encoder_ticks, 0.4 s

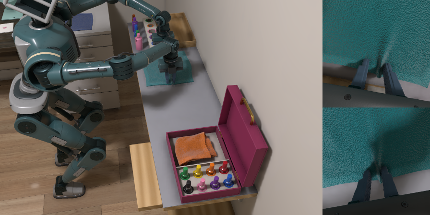R joints 100 18 -110 64 -74 79 -47, 578 -115 816, 1 0 -100, 100 0 1, 21. L joints 104 14 -119 62 -65 76 -48, 580 109 816, 0 0 -100, -100 -1 0, 29. Torso joints 249. Base. Camera 323 -1381 1910, 12 70 -70, 99 -17 -1
3191,2248,796,2777,1210,2946,1515,21,3234,2207,699,2748,1306,2911,1498,29,249,0,0,2048

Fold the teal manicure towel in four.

3188,2248,796,2773,1212,2948,1510,24,3232,2207,698,2747,1306,2910,1497,21,249,0,0,2048
